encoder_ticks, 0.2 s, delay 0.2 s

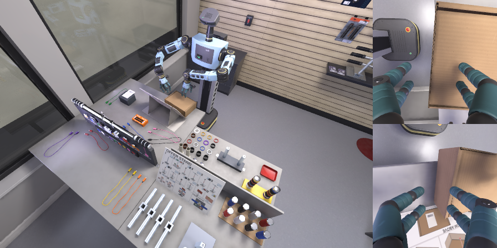R joints 46 55 -57 101 82 -73 -55, 475 -188 892, 6 39 -92, -4 92 39, 41, tips 19 -25 131, 19 32 131, -19 30 131, -19 -25 131. L joints 88 21 -103 103 85 -77 -96, 406 15 916, 0 0 -100, 100 1 0, 78, tips 19 47 132, 19 -47 132, -19 -47 131, -19 47 132. Torso joints 732. Base. Camera 1385 678 1930, -51 -34 -79, -58 81 3
2570,2670,1403,3203,2979,1217,1428,41,19,-25,131,19,32,131,-19,30,131,-19,-25,131,3053,2285,880,3218,3015,1171,952,78,19,47,132,19,-47,132,-19,-47,131,-19,47,132,732,0,0,2048

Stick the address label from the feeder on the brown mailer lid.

2592,2763,1379,3257,2810,1247,1200,27,19,-20,130,19,19,129,-19,18,129,-19,-16,129,3069,2414,908,3134,3058,1142,970,80,19,48,131,19,-47,131,-19,-48,131,-19,49,131,732,0,0,2048
